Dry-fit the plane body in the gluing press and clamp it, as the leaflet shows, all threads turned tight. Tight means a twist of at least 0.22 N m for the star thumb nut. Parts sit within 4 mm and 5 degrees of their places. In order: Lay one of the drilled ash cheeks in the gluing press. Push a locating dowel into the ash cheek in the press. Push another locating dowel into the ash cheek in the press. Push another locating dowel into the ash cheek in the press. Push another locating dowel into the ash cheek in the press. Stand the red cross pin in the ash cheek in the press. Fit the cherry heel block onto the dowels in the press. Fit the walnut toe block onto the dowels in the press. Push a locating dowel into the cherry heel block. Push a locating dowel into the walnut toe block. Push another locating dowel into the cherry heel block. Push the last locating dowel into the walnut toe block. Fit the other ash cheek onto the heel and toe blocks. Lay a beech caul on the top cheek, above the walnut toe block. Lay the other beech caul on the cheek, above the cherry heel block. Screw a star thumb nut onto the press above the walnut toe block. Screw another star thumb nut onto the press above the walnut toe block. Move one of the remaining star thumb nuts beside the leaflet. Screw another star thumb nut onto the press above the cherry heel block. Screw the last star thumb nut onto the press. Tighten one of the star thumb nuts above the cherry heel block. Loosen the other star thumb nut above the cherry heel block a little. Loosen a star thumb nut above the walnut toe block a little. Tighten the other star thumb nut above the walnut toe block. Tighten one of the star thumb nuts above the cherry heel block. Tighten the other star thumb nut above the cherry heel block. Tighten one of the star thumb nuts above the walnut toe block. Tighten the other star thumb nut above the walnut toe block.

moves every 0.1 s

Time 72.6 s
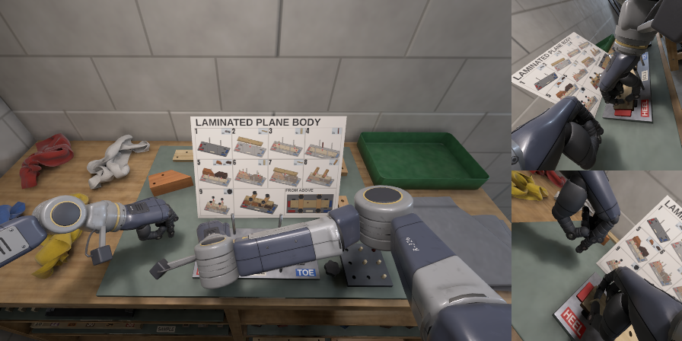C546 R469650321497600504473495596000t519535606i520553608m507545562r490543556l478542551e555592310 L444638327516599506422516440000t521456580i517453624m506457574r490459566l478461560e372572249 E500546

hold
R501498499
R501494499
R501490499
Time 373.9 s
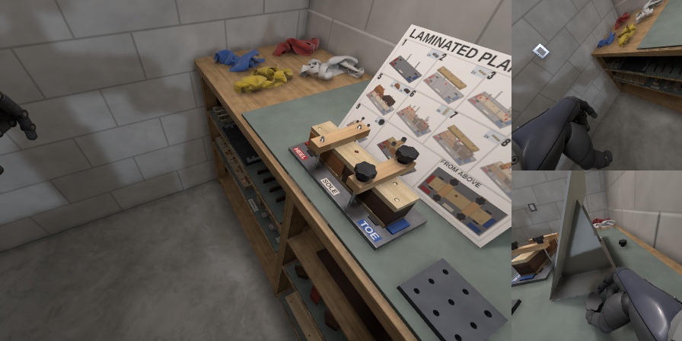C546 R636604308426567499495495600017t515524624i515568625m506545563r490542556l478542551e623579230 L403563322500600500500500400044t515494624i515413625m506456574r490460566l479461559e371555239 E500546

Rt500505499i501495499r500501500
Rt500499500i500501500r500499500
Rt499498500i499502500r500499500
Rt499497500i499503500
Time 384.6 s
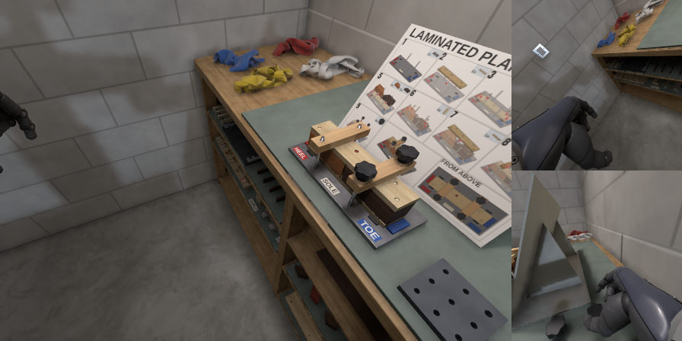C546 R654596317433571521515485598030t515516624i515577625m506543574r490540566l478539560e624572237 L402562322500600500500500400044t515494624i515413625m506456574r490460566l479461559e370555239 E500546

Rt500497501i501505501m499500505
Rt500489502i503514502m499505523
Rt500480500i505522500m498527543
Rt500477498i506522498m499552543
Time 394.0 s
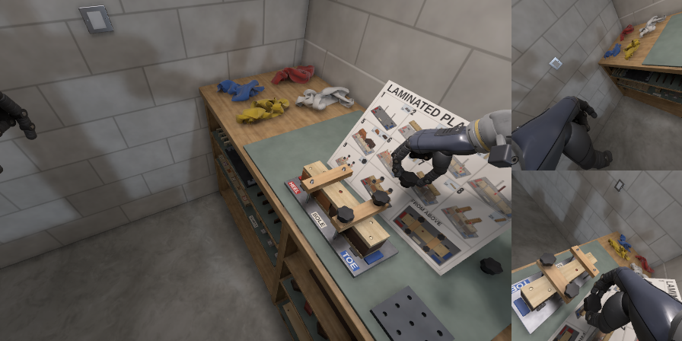C546 R581599343500600500428500570028t515523625i523567625m507566625r490542556l478542551e619587260 L403563322500600500500500400044t515494624i515413625m506456574r490460566l479461559e371555239 E500546

R464509536501484501500e487493543
R465510535500484500500e485491542
R466509533500485500500e482492540
R469508531501486500500
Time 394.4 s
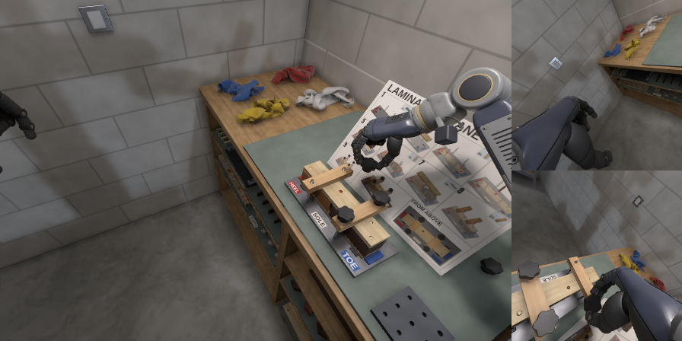C546 R566603358500600499414500551028t515523625i523567625m507566625r490542556l478542551e612583279 L403562322500600500500500400044t515494624i515413625m506456574r490460566l479461559e371555239 E500546

R475506525501489500500
R481505518501491500500
R489507510501495501500
R495509504501498501500
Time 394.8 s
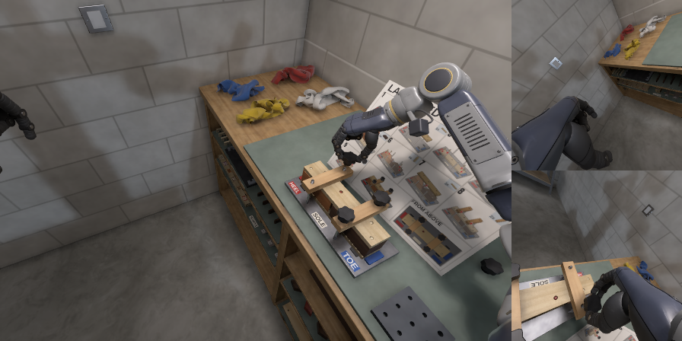C546 R559606365500600500409500541028t515523625i523567625m507566625r490542556l478542551e605582289 L403563322500600500500500400044t515494624i515413625m506456574r490460566l479461559e371555239 E500546

R499506500
R500502499
hold
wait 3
R501499499
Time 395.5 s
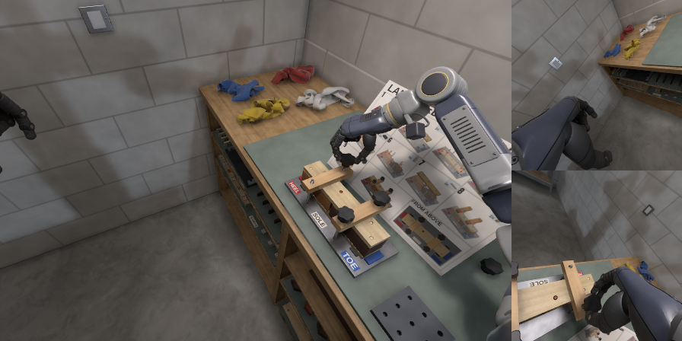C546 R558607366499600501409499541028t515523625i523567625m507566625r490542556l478542551e605583289 L403562322500600500500500400044t515494624i515413625m506456574r490460566l479461559e371555239 E500546

R502499498
hold
Rt503523494i499491498
hold
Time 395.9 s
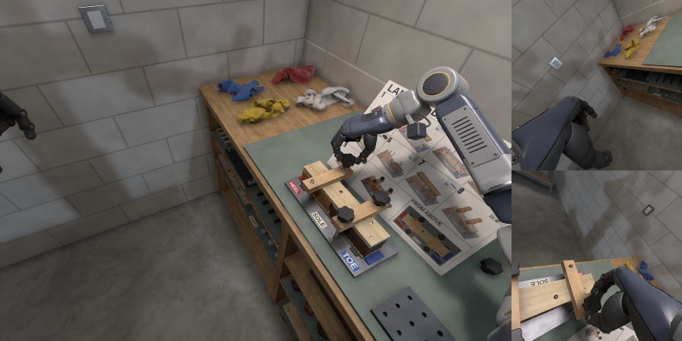C546 R558607366499600501409499541028t516523625i523567625m507566625r490542556l478542551e605583289 L403562322500600500500500400044t515494624i515413625m506456574r490460566l479461559e371555239 E500546

hold
R499503500499500499500
R499506500
R499506499t500522494
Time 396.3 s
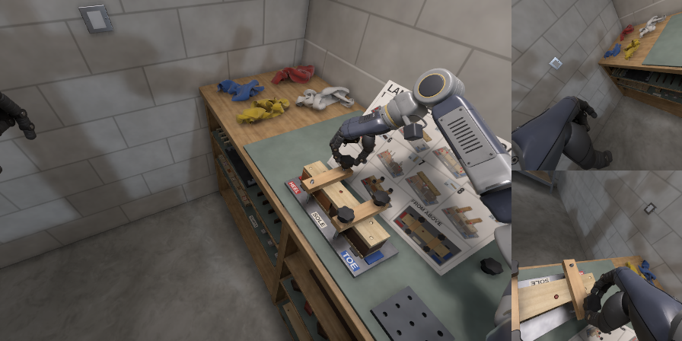C546 R558609366500600500409500541028t516523625i523567625m507566625r490542556l478542551e604583289 L403562322500600500500500400044t515494624i515413625m506456574r490460566l479461559e371555239 E500546

R500504499
R500503499
R501504499500503500500
R501503499500519500500e508503489
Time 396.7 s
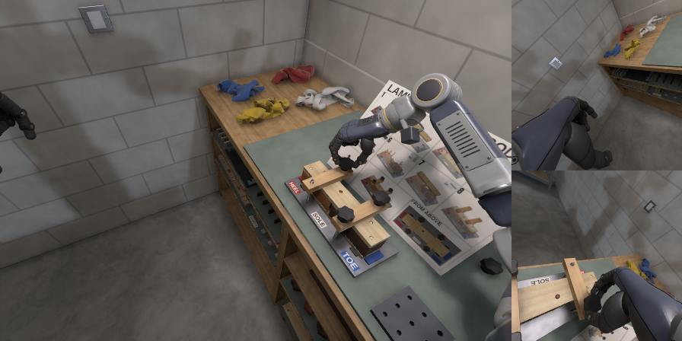C546 R558611366500600499411501546028t516523625i523567625m507566625r490542556l478542551e604585289 L403562322500600500500500400044t515494624i515413625m506456574r490460566l479461559e371555239 E500546

R501501500500537500500
R502501500500545500500
R502501500501547500500
R502501500501547499500
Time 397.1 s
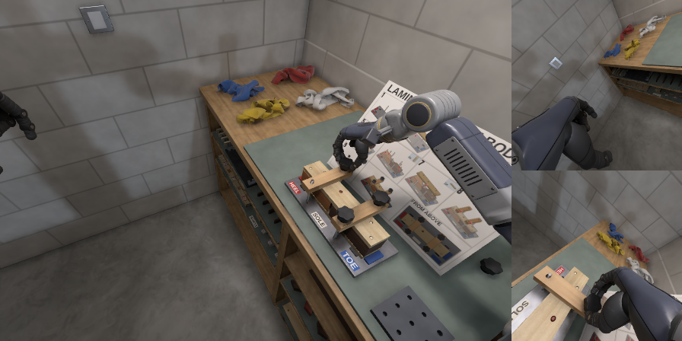C546 R558611366500600500458500591028t516523625i523567625m507566625r490542556l478542551e609587282 L403563322500600500500500400044t515494624i515413625m506456574r490460566l479461559e371555239 E500546

R502500500500544500500
R502500501500528500500e499495505
hold
hold
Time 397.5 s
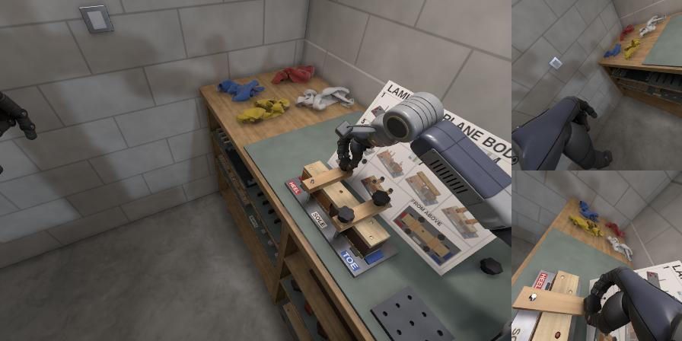C546 R559611366500600500490500599028t515523625i523566625m507566625r490542556l478542551e609586283 L403563322500600500500500400044t515494624i515413625m506456574r490460566l479461559e371555239 E500546

hold
R496502502t501512498i500496499m499494498
R491504504t499500500i500499500m500499500
R485504509t501500500i500502500m500502500
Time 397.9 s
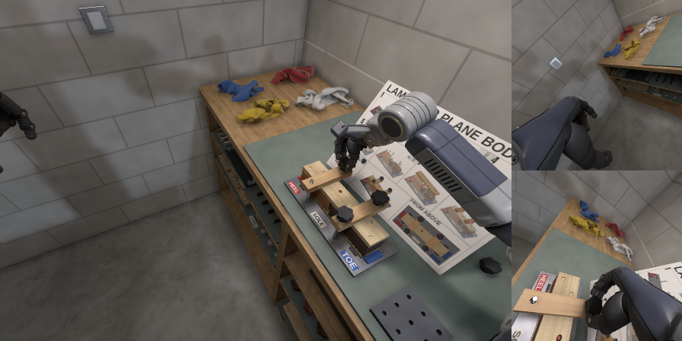C546 R556612368500600499490501599032t513518625i523565625m506564625r490542556l478542551e607585285 L403562322500600501500501400044t515494624i515413625m506456574r490460566l479461559e371555240 E500546

R484503516t503500499i500505500m501504500
R491501525t502502499i500506500m500506500
R501500529t500500499i500509500m500510500r500499502l500499502
R515499521t497498499i500510500m500511500r500497503l500499504
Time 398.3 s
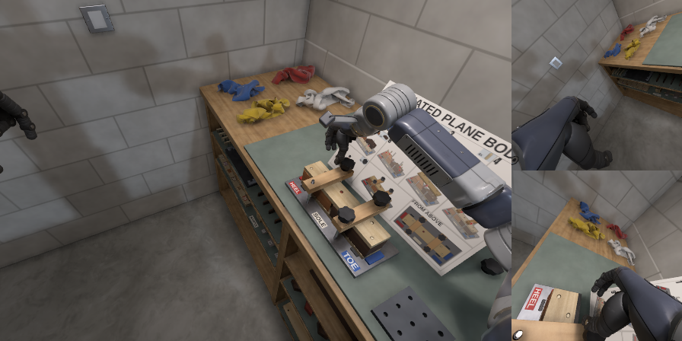C546 R554612377500600499490501599045t519514624i523574625m507574625r490542557l478541552e603584291 L403563322500600500500500400044t515494624i515413625m506456574r490460566l479461559e371555239 E500546

R526499508r500499506l500499503
R528499492t494497500r500499504l501498503e513499486
R522500479t491493500l501498503
R507501472t492487501r500500502l501499503
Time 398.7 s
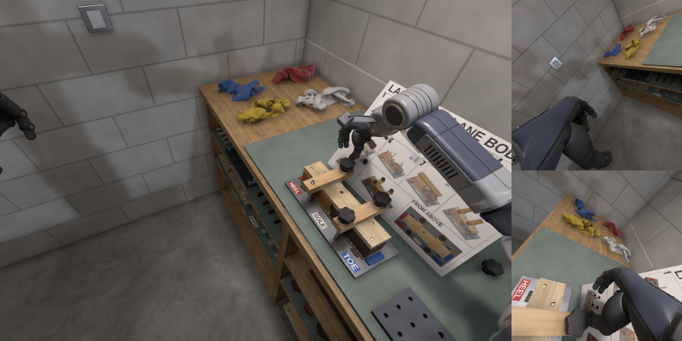C546 R562612374501600500491500600044t511521623i523579625m507579625r490540562l479539557e606584286 L403563322500600500500500400044t515494624i515413625m506456574r490460566l479461559e371555238 E500546

R490502474t497484501r500500502
R478500487t502488500r500500502l500500502
R474500501t504494500r500500502
R480500514t506499500r500500502
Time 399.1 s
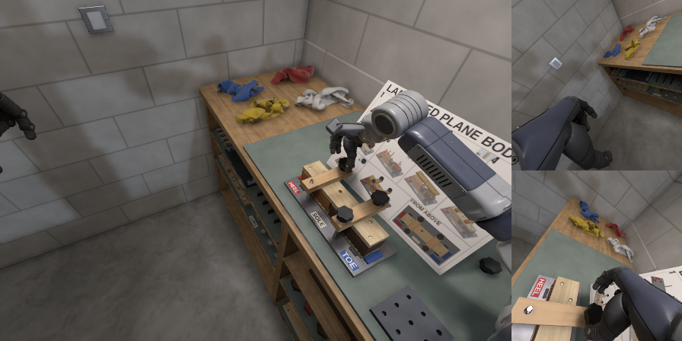C546 R554612371500600499490501599062t510503624i523579625m507579625r490540565l479539559e606586287 L403563322500600500500500400044t515494624i515413625m506456574r490460566l479461559e371555239 E500546

R492500522t507504501
R508500521t504509500
R521500515t499512500e501496501
R527500501t493513500e509498491
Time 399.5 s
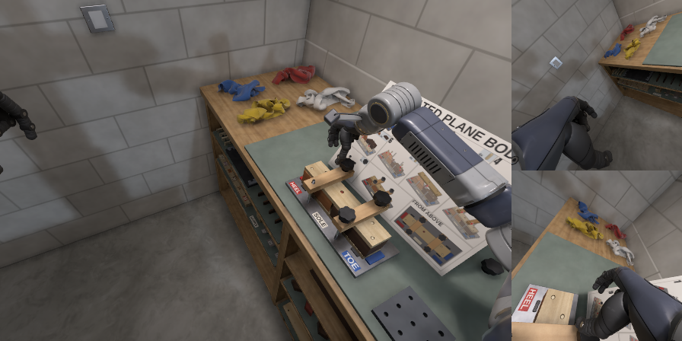C546 R556612378500600499490501600057t527507624i523579625m507579625r490540566l479539559e604584291 L403563322500600500500500400044t515494624i515413625m506456574r490460566l479461559e372555239 E500546

R527501488t490509500
R517502478t487498501
R503504473t484487502
R487504478t485477503
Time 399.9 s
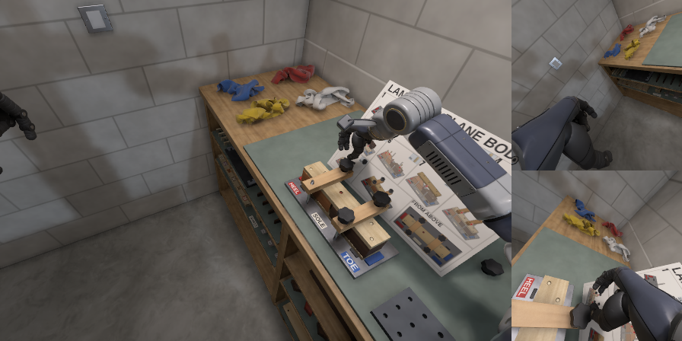C546 R561612371500600500491500600029t509536620i523579625m507580625r490540566l479539559e607585284 L403563322500600500500500400044t515494624i515413625m506456574r490460566l479461559e370555238 E500546

R476505488t493469504
R474503503t503471503
R480501516t512483502e487495518
R496500522t516497502e492492513
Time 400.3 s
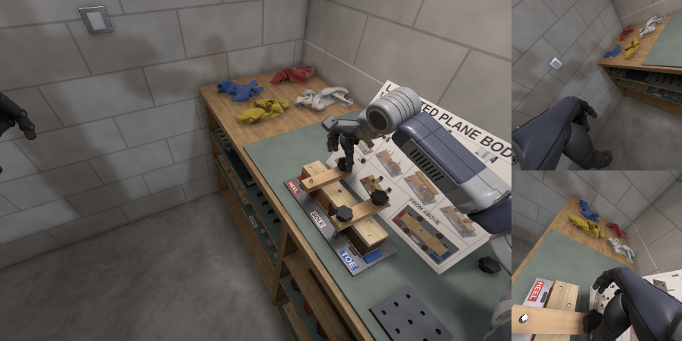C546 R554613375501600499490501599073t504492622i523579625m507580625r490540566l479539559e604585290 L403562322500600501500501400044t515494624i515413625m506456574r490460566l479461559e371555240 E500546

R510500521t517509502
R520501512t509519502
R525502500t496524501
R521502487t488523500
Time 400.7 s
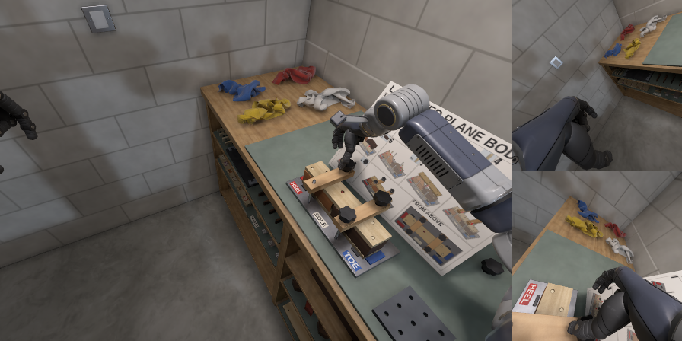C546 R560612375499600499491501600065t537500622i523579625m507580625r490540566l479539559e606584289 L403563323501600500500500400044t515494624i515413625m506456574r490460566l479461559e372555240 E500546

R514502480t481523500
R502502483t477520500
R489502492t481519500e499500502
R483502506t485518499
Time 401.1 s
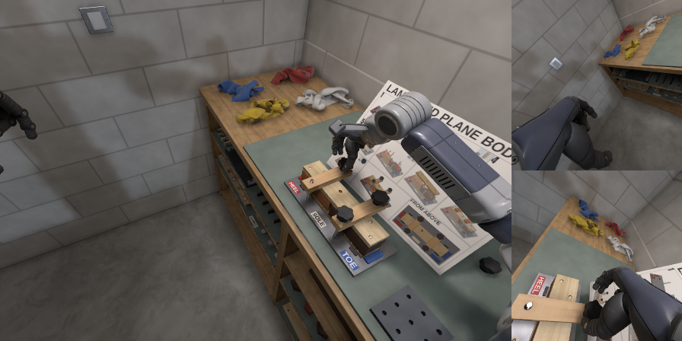C546 R556613370500600499491501600054t517511624i523579625m507580625r490540566l479539559e606586286 L403562323500600501500501400044t515494624i515413625m506456574r490460566l479461559e371555240 E500546

R485501518t489516498
R497501524t492518498
R512502523t491519498
R525501512
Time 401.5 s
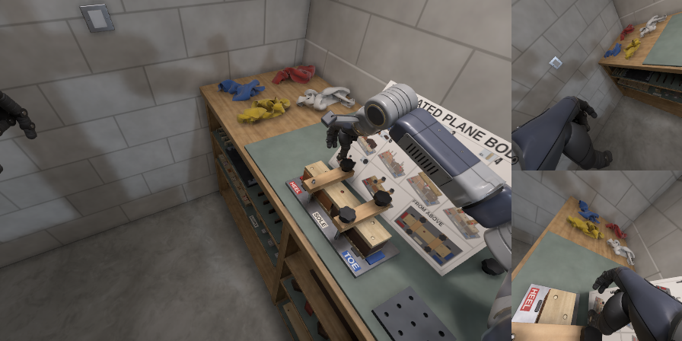C546 R556613378501600499490501600037t510527622i523579625m507580625r490540566l479539559e603584291 L403563322500600500500500400044t515494624i515413625m506456574r490460566l479461559e372555239 E500546

R528500497t494500500
R519498483t503491502e512503484
R506498476t507488502e511503484
R492499479t507490501e506502491
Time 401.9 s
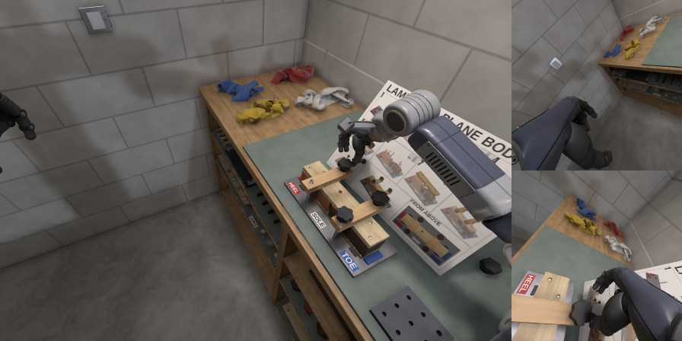C546 R562613372500600500490500599044t510521624i523579625m507580625r490540566l479539559e607586285 L402562322500600501500501400044t515494624i515413625m506456574r490460566l479461559e370555239 E500546

R481501486t506492501
R474501498t508494501
R473500509t511499501
R476498513t511506501
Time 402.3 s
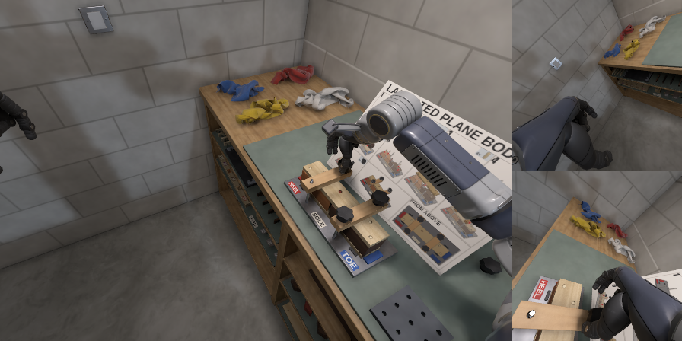C546 R552613372500600500489501599058t517506624i523579625m507580625r490540566l479539559e605586288 L403562322500600500500500400044t515494624i515413625m506456574r490460566l479461559e371555240 E500546

R482496510t506509500
R491497504t500506500
Rt496502500
hold
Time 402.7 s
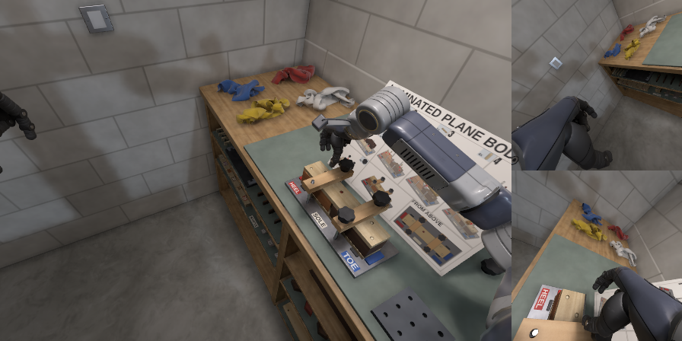C546 R549612374500600499490501599050t517514625i523579625m507580625r490540566l479539559e602584291 L403563322500600500500500400044t515494624i515413625m506456574r490460566l479461559e371555239 E500546

hold
R500490499t499499500i500501500m499501500
R501480499
R504472495500498500500
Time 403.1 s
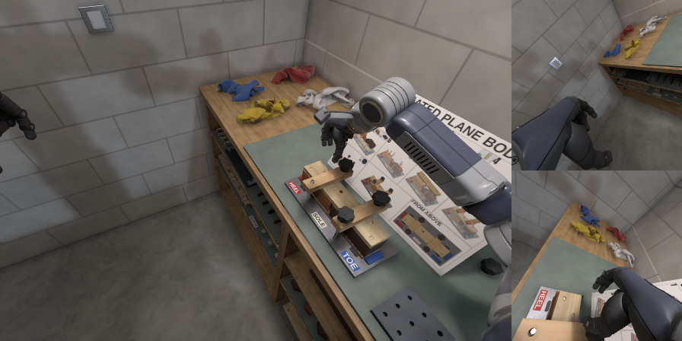C546 R549607373500600499489501599052t515514625i523580625m506580625r490540566l479539559e602583292 L403563322500600500500500400044t515494624i515413625m506456574r490460566l479461559e371555239 E500546

R508470490500496500500e508484498
R515476482500493500500
R522486475500490500500
R528497468500488500500
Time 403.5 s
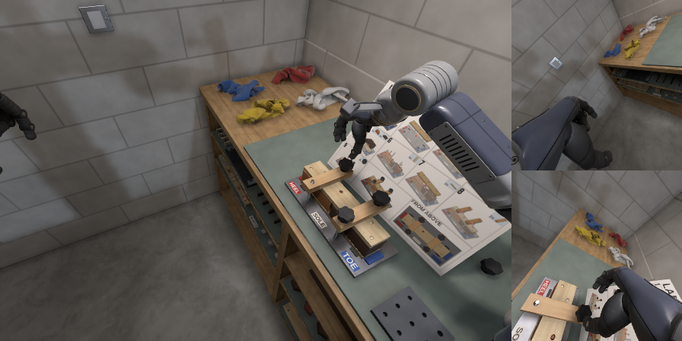C546 R557598365501600500477500597052t515514625i523580625m506580625r490540566l479539559e608579287 L403563322500600500500500400044t515494624i515413625m506456574r490460566l479461559e371555239 E500546

R532504463500486500500
R534507461500484501500
R534508460499483501500e516516456
R534507460499484500500e512513458
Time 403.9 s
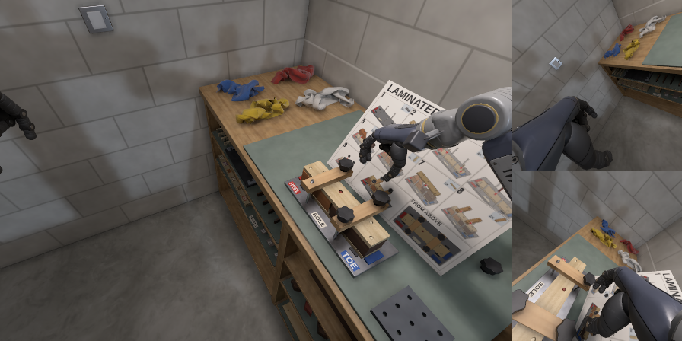C546 R571601348500600500455500589052t515514625i523580625m506580625r490540566l479539559e616587269 L403562322500600500500500400044t515494624i515413625m506456574r490460566l479461559e371555239 E500546

R534507460499484499500e508513460
R534508461500484500500e504513462
R534508461500483500500
R534507460499483500500
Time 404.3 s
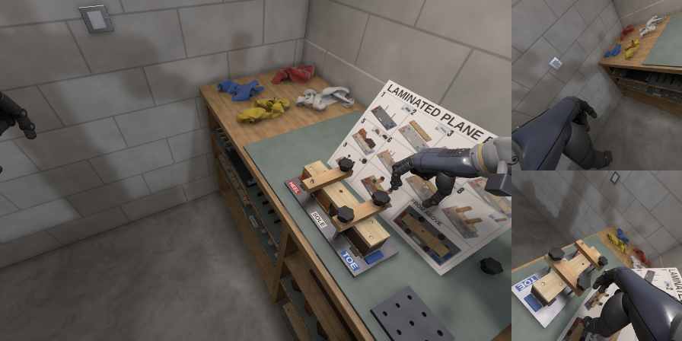C546 R586605331500600501435500576052t515514625i523580625m506580625r490540566l479539559e618593251 L403562322500600500500500400044t515494624i515413625m506456574r490460566l479461559e371555239 E500546

R534508460499484500500
R534508461499484500500
R534508460499484500500e499501474
R535507460500484499500e499499476
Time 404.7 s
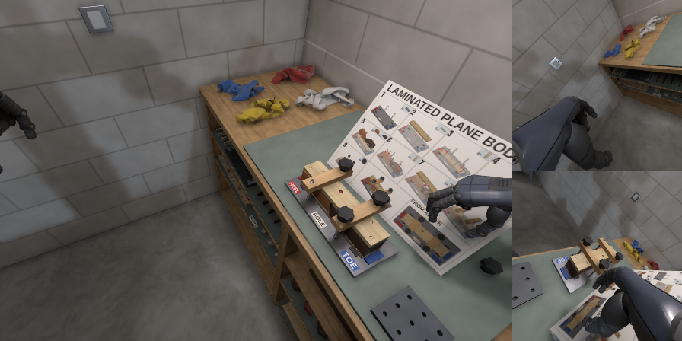C546 R599608316500600500420500560052t515514625i523580625m506580625r490540566l479539559e617596238 L403562322500600500500500400044t515494624i515413625m506456574r490460566l479461559e371555239 E500546

R535507461500484499500e499497480
R535509462499484500500e500495483
R537510465499485500500e504487483
R541512472499488500500e506482485
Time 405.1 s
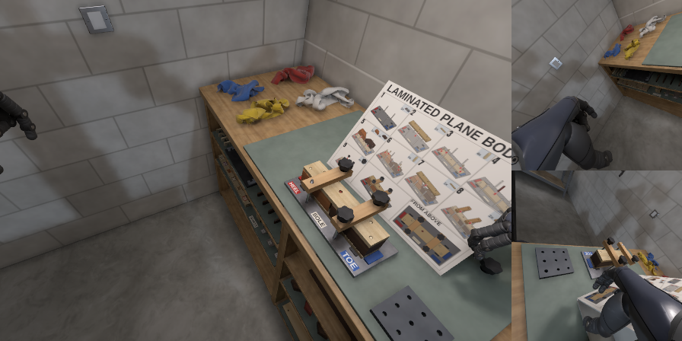C546 R617612299500600501407499538052t515514625i523580625m506580625r490540566l479539559e617594229 L403563322500600500500500400044t515494624i515413625m506456574r490460566l479461559e371555239 E500546

R544515480499491499500e508478491
R543519490e509479499
R540521500e508485509
R529522510
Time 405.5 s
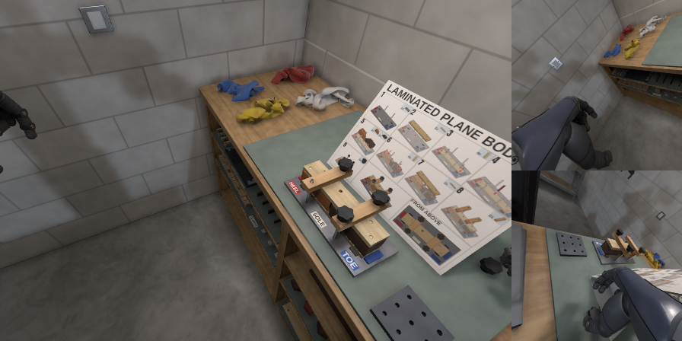C546 R634621296500600500405500533052t515514625i523580625m506580625r490540566l479539559e620586229 L403562323500600500500500400044t515494624i515413625m506456574r490460566l479461559e371555240 E500546

R517523517
R504523521
R496520522
R493515519
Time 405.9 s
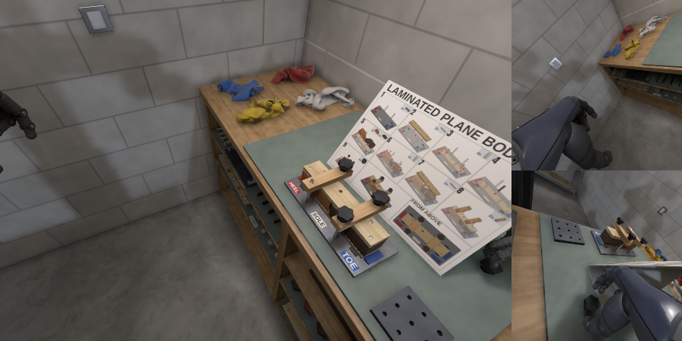C546 R636630305500600500405500532052t515514625i523580625m506580625r490540566l479539559e621587238 L403562322500600500500500400044t515494624i515413625m506456574r490460566l479461559e371555239 E500546

R494510513
hold
R499501501501500500500
hold
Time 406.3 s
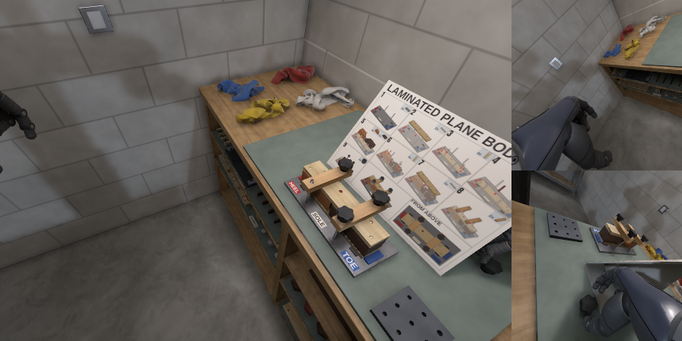C546 R635633308500600500405500532052t515514625i523580625m506580625r490540566l479539559e620589240 L403562322500600500500500400044t515494624i515413625m506456574r490460566l479461559e371555239 E500546

R499499499
hold
R500500499t500504500i500496500m500496500
R499505499500502500500t500505500i500495500
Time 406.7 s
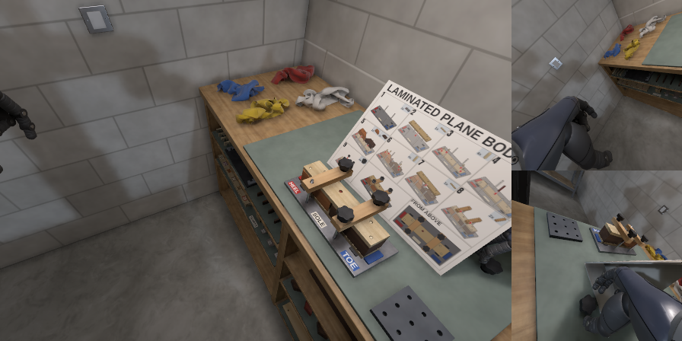C546 R635633308500600500406500533048t515515625i523578625m506578625r490540566l479539559e620589240 L403562322500600500500500400044t515494624i515413625m506456574r490460566l479461559e371555239 E500546

R498511499500503500500t500505500m500496500
R499512498500502500500t500505500i500496500m500496500
R499510499500501500500i500496500m500496500
R500505499t499504499i500496500m500496500e500499499
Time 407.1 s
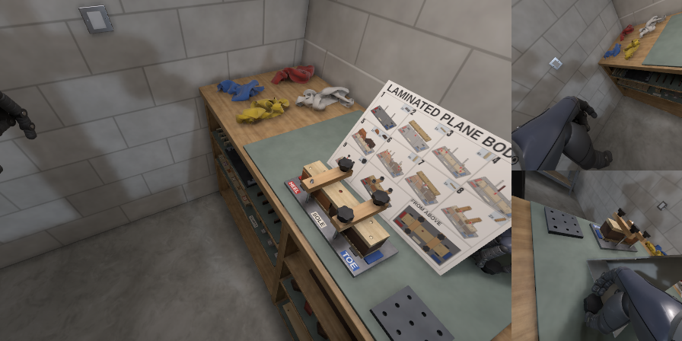C546 R635638308500600500407500536037t516521625i523572625m506573625r490540566l479539559e619591240 L403562322500600500500500400044t515494624i515413625m506456574r490460566l479461559e371555239 E500546

Rt499504499i500496500m500496500
R500499499t500504500i500496500m500496500
Ri500496500m501496500
Rt500499500i500501500m501500500
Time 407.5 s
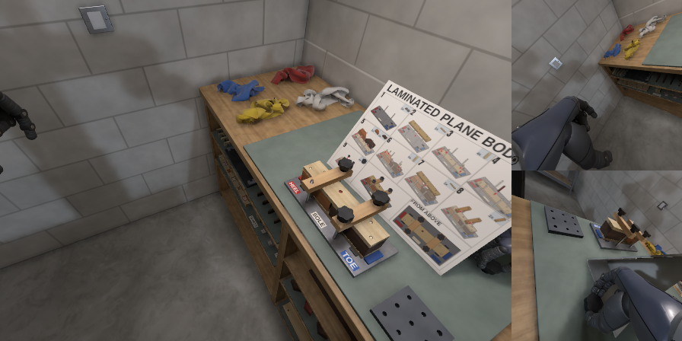C546 R635638308500600500407500536032t515523625i524569625m506570625r490540566l479539559e619591239 L403563322500600500500500400044t515494624i515413625m506456574r490460566l479461559e371555239 E500546

Rt501508498i500498499m500498499r500500499l500501499
Rt501516496i499494499m499494498r500500497l501501498
Rt502521495i499490498m499491497l501501497
R499497499t501519495m500490497r500500497
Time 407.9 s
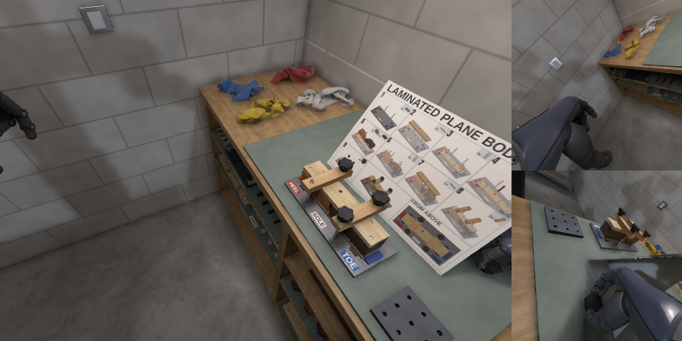C546 R635638308500600500407500536029t515526624i523569625m506570625r490540563l479540557e619591239 L403563322500600500500500400044t515494624i515413625m506456574r490460566l479461559e371555239 E500546

R499495499t501519495i499488497m500489497r500500497l500500498
R500491499r500500497l500500498
R500489499i499489497r500500497l500500498
R500492499r500500497l500501498
